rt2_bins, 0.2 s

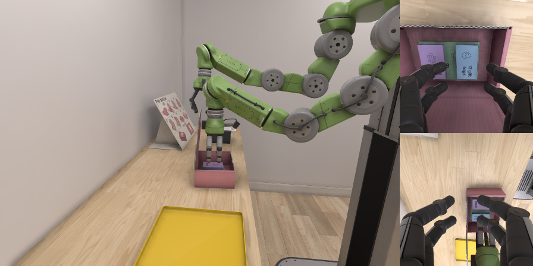R 609 -180 238, 5 15 -99, -100 -7 -6, 33, tips 18 -25 147, 18 24 146, -18 25 147, -18 -25 147. L 539 24 101, 0 0 -100, -6 100 0, 59, tips 18 37 147, 18 -38 146, -18 -38 146, -18 38 147. Base. Camera 497 867 418, 11 -96 -26, -99 -12 1

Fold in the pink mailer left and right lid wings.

0 128 128 128 128 128 128 188 128 128 128 128 128 128 128 128 128 128 128 128 128 128 128 128 128 128 135 128 128 128 128 128 128 128 128 128 128 128 128 128 128 128
